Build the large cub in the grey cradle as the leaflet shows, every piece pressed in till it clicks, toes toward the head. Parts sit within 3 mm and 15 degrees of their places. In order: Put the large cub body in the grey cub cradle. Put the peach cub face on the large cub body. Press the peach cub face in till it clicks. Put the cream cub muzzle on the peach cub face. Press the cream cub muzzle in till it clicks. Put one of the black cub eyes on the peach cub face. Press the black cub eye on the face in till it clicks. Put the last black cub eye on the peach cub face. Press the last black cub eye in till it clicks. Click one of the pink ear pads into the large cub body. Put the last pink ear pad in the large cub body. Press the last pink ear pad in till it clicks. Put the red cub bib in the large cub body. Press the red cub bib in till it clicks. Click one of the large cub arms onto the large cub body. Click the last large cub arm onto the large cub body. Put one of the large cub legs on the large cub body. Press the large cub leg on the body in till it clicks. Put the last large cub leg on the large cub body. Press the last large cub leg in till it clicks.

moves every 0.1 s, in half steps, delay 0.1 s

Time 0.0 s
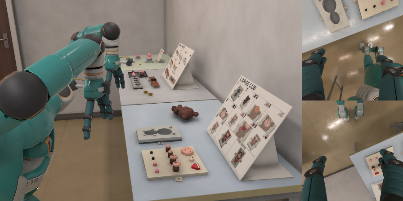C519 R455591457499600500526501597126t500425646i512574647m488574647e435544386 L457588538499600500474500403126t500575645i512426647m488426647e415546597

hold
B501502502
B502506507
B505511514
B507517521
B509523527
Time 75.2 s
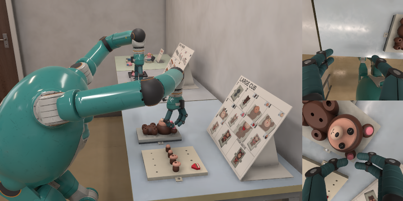C519 R521636552500600500572500569018t500481629i512518631m488514630e495573481 L480601619500600500514500401094t500556646i512445647m488445647e432561674

R507514515i500500499
R499520503m500502500
R499526498500500500500
R499530498
R502528499t500499504
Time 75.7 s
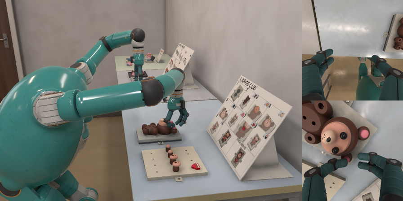C519 R522638554500600500572500570020t500481625i512519630m488519631e495574484 L479601619500600500514500401094t500556646i512445647m488445647e432561674

R503526501t500498506
Rt500497508
Rt500496509
R503520501t500490509i500506500m500505500
R503502501t500484510i500509500m500509500
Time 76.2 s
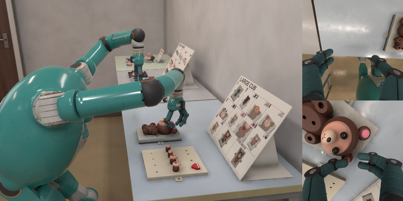C519 R522638554500600500572500570020t500482625i512519630m488519631e496574484 L479601619500600500514500401094t500556646i512445647m488445647e432561674

R502478499t500482509e499482498
R500444488500496500500t500482507i500505500e493462493
R501422476502490499500t500491502
R505442455502478499500t500503497
R511480434500466500500t500507495
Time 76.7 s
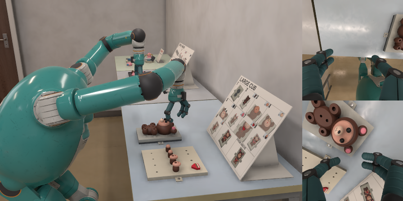C519 R523626551500600500568499574048t500463635i512528630m488528631e494568482 L480601619500600500514500401094t500556646i512445647m488445647e432561674

R514500423498462501500t500507496
R513506422498462501500
R512506424500462500500
R512506424500462500500e485504437
R514506423499462498500e482500441
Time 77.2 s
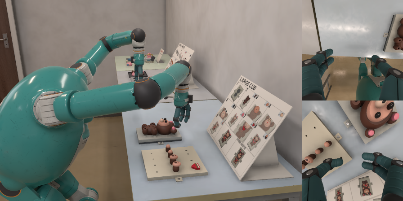C519 R526626528500600500535500594040t500471630i512528631m488528631e491569462 L480601619500600500514500401094t500556646i512445647m488445647e432561674

R512506424499462498500e480504442
R512506424500464500500e479508443
R514506423498464501500e478504450
R511508423498462501500
R512506424500462500500
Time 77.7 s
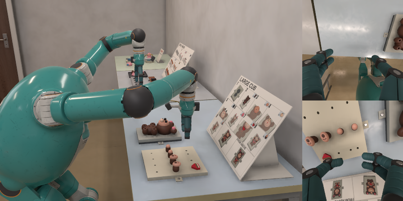C519 R530628509500600500504500600040t500471630i512528631m488528631e487570450 L480601619500600500514500401094t500556646i512445647m488445647e432561674

R512506424500462500500
R512506424499462498500
R513506429499464498500
R511512437498468501500
R508528455498478501500
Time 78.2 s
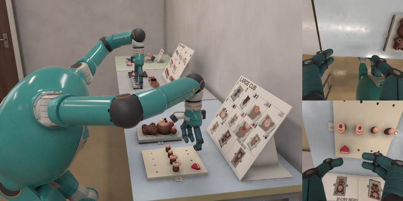C519 R533630488500600500467500594040t500471630i512528631m488528631e479573436 L480601619500600500514500401094t500556646i512445647m488445647e432561674

R505542474500488500500e493508488
R503552486500494500500e499514494
R502550496e500516496
R500544500e501516497
R500530500
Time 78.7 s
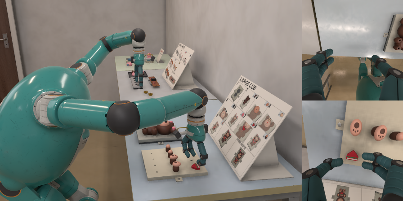C519 R534642484500600500461500592040t500471630i512528631m488528631e478577434 L480601619500600500514500401094t500556646i512445647m488445647e432561674

R498518501
hold
R500502500
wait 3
R503506501499502498500
R504512500
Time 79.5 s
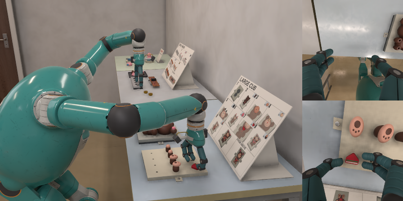C519 R533644484500600500461500592040t500471630i512528631m488528631e478578434 L480601619500600500514500401094t500556646i512445647m488445647e432561674

R502516499500502500500
R502514499t500504499i500496500m500496500
R500510500t500505499i500495500m500495500
R500506500i500495500m500495500
Rt500503500i500495500m500495500
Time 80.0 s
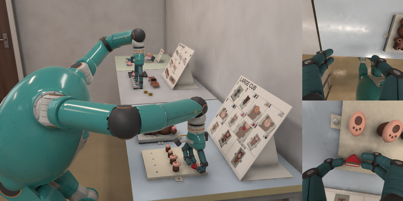C519 R534648484500600500462500593035t500473629i512525630m488525631e479580434 L480601619500600500514500401094t500556646i512445647m488445647e432561674

Rt500502500
Rt500498500i500500499m500499500
Rt500500499i500500499m500498499
Rt500501499i500499500
Rt500503499i500497500m500496499
R499498498
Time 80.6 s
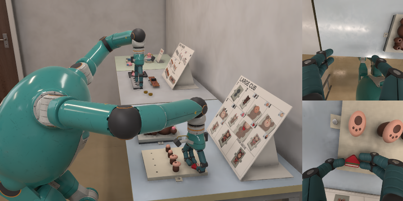C519 R534648484500600500462500593029t500475629i512521630m488522631e479580434 L480601619500600500514500401094t500556646i512445647m488445647e432561674

R499490498
R500478500t500502500m500496499
R500464500i500499500
R499450503t500503500m500496499
R492432514t500504499i500498500m500496499
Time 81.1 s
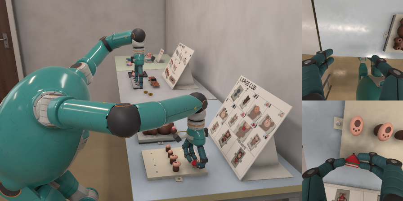C519 R534640484500600500462500593027t500476630i512518630m488521631e478577434 L480601619500600500514500401094t500556646i512445647m488445647e432561674

R482426532
R467444558m500495499e510474520
R457472578e514478527
R451488589
R451492591m500496498
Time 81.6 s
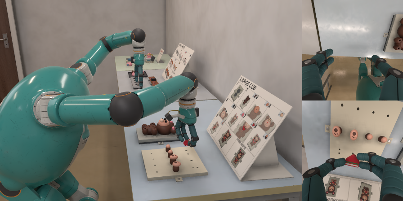C519 R525629500500600500462501593026t500476630i512517630m488521631e481571440 L480601619500600500514500401094t500556646i512445647m488445647e432562674

R451490591t500502499i500501501
R450494590m500496499
R450494590m500497499e526490554
R450492590501500502500t500502499i500501500e525486560
R450492590e524488565
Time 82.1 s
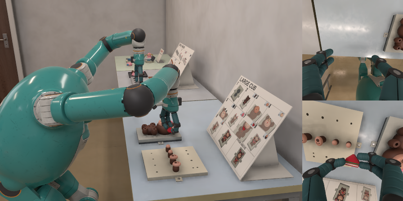C519 R513626523501600500463501593026t500476630i512517630m488521631e487570450 L480601619500600500514500401094t500556646i512445647m488445647e432561674

R450494590e523494572
R451492591e519490573
R451492589t500501499e515488578
R454498582e512494577
R460506572e509500567
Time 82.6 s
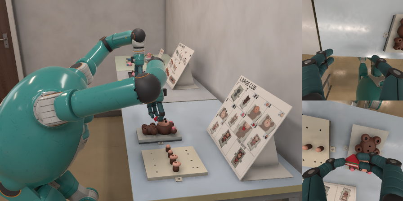C519 R499624547500600500463501593027t500476630i512518630m488521631e492566470 L480601619500600500514500401094t500556646i512445647m488445647e432561674

R472524550t500502499e507510545
R486538527t500503499e506516525
R495536510
R499528503
R500518500
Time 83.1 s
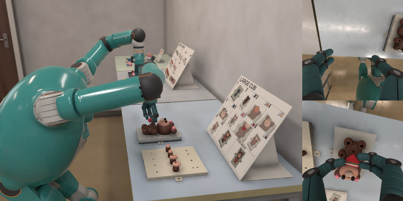C519 R494632556500600500463500593027t500476630i512518630m488521631e495570482 L480601619500600500514500401094t500556646i512445647m488445647e432561674

R500506500
hold
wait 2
R499506498500504500500
R498510497500506500500
R499512498
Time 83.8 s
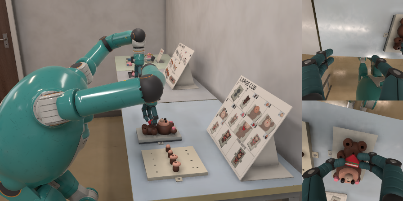C519 R494633556500600500464500593027t500476630i512518630m488521631e495570481 L480601619500600500514500401094t500556646i512445647m488445647e432561674

R500512500500502500500
R499512503
R499510503
R501506502
R501502502
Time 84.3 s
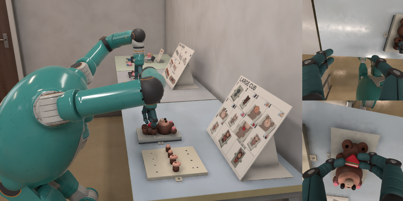C519 R494637556500600500466500594027t500476630i512518630m488521631e495572482 L480601619500600500514500401094t500556646i512445647m488445647e432561674

Rt500503499i500499500
Rm500496499
Rm500497499
R500502500t500501500m500499500
Rt500499500i500502500m500501500
Rt500497500i500503500m500502500
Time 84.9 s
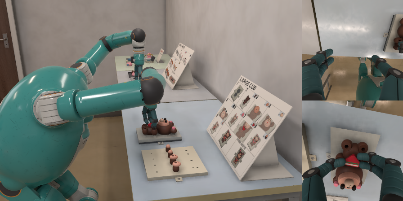C519 R494637556500600500466500594026t500476630i512517630m488522632e495572482 L480601619500600500514500401094t500556646i512445647m488445647e432561674

R499498503t500496500i500505500m500503500
R497490507t500495500i500505500m500505499
R497482514i500508500m500505499
R492486526t500498500
R489496532
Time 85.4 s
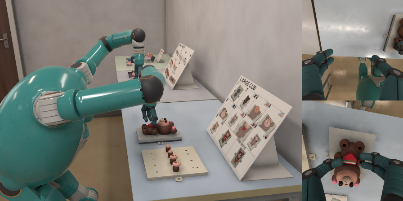C519 R493635559500600500466500594038t500471629i512525630m488527631e495571483 L480601619500600500514500401094t500556646i512445647m488445647e432561674

R491508524
R497514511
R501518502
R502520496
R502524496t500500501
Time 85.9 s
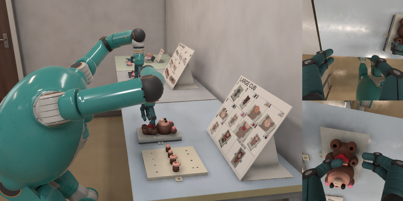C519 R492637563501600500466500594039t500472627i512528630m488528631e495572488 L480601619500600500514500401094t500556646i512445647m488445647e432561674

R501528497t500499503
R500526500
hold
Rt500497507
Rt500497508
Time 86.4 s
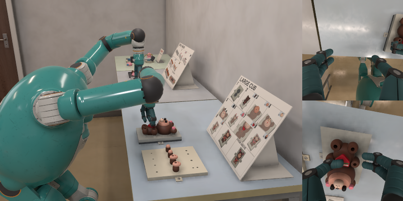C519 R492638562501600499466502594038t500472625i512528630m488528631e495573488 L480601619500600500514500401094t500556646i512445647m488445647e432561674

R498520501t500500507i500496500m500495500
R498500501t500502505i500495500
R500476500t500502504m500495500e496484490 Le500502500
R504444488504494502500t500503501i500495500m500495500e494468478
R510424470503486501500t500503500i500497500m500497500e491460463
R520452445501476502500t500503500
